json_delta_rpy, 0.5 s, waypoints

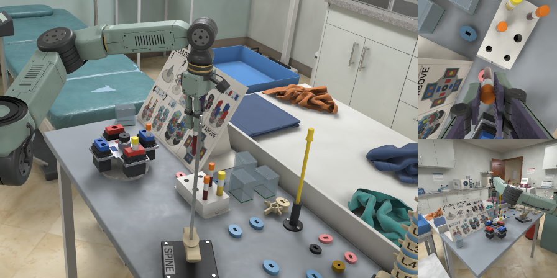R 729 103 201, 1 0 -100, -87 -50 -1, 14. Base. Camera 165 -917 788, 45 75 -48, 88 -47 8

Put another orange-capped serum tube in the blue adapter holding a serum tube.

{"arm": {"position": {"x": -70.0, "y": 147.5, "z": 70.9}, "rotation": {"roll": -0.1, "pitch": 0.2, "yaw": -22.1}, "grip": 0.09}, "base": {"forward": -0.1, "left": -0.1, "turn_left": 0.0}}
